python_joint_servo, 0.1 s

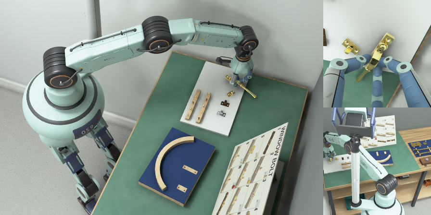R joints -54 61 47 -7 68 -39, 392 551 38, 1 -1 -100, -10 100 -1, 8, tips 0 -21 146, 6 4 146, -6 4 145. Torso joints 282. Base. Camera 983 -470 1550, -40 39 -83, 72 70 -2
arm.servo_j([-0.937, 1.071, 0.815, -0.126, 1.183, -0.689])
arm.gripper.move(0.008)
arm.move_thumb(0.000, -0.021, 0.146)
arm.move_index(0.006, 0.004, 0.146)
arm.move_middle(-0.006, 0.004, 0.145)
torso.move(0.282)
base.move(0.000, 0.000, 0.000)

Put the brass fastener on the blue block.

arm.servo_j([-0.938, 1.064, 0.815, -0.126, 1.191, -0.689])
arm.gripper.move(0.000)
arm.move_thumb(0.000, -0.010, 0.141)
arm.move_index(-0.006, -0.003, 0.138)
arm.move_middle(0.006, -0.003, 0.137)
